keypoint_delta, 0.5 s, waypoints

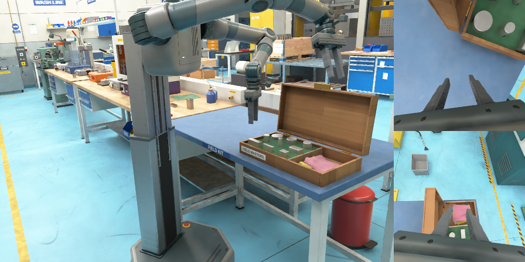R 525 192 1256, 7 87 -49, -93 -12 -35, 39. L 274 469 1661, 0 100 0, -49 0 -87, 56. Base. Camera 566, -2 30 96, 100 5 0

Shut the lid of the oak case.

R501501498 L501500499 B482503541
